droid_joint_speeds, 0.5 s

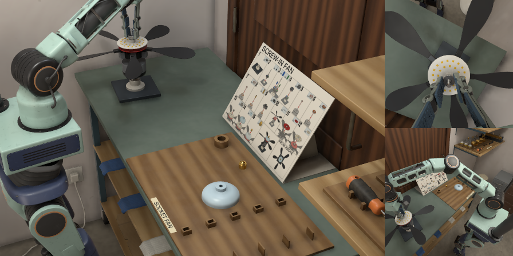R joints -11 62 68 67 -55 83 -144, 487 412 247, 0 0 -100, -57 82 0, 25. Torso joints 434. Base. Camera -299 -1432 1122, 41 73 -54, 87 -49 -1

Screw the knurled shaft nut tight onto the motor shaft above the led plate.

[-0.09, -0.14, -0.30, 0.00, 0.26, -0.13, 2.01, 1.00, 0.000, 0.000, 0.000, 0.000]
